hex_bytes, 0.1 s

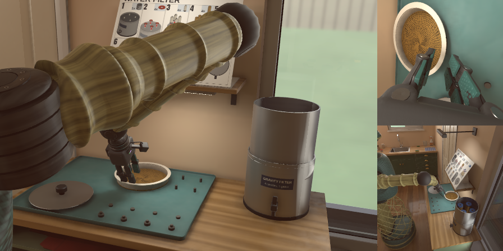R -179 548 1208, 13 87 48, -24 49 -83, 32. Base. Camera 631, 1 30 96, 100 -3 0

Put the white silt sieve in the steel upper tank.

800800800800800800B7D800800800
